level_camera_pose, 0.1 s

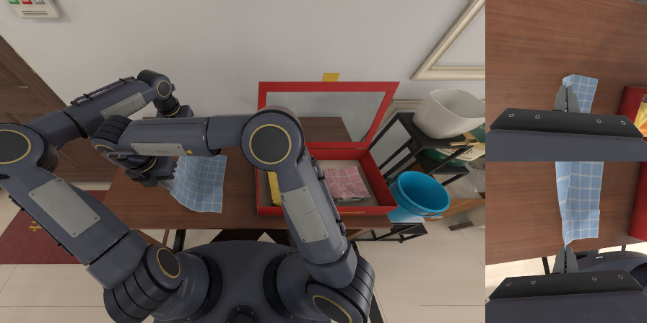R -223 494 264, 14 99 3, 99 -14 0, 2. L -215 506 495, 13 98 13, 99 -13 0, 2. Base. Head 0 54. Camera 650, 0 81 58, 100 0 0
R444623316514599503599486500002 L446626374513598513599487500002 B500500500 E500500

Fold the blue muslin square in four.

R441626316514599503599486500000 L444629374513598513599487500000
